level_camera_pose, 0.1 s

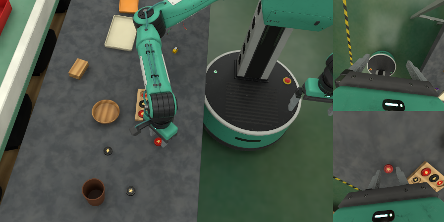R 50 1096 548, 1 100 0, -69 1 73, 44. L 501 916 573, 0 100 0, -99 0 10, 110. Camera 1129, 6 86 51, 100 -7 0
R512774387501600500431501573044 L625729393500600500401500510110

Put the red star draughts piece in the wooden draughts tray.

R512777387501600500431500573044
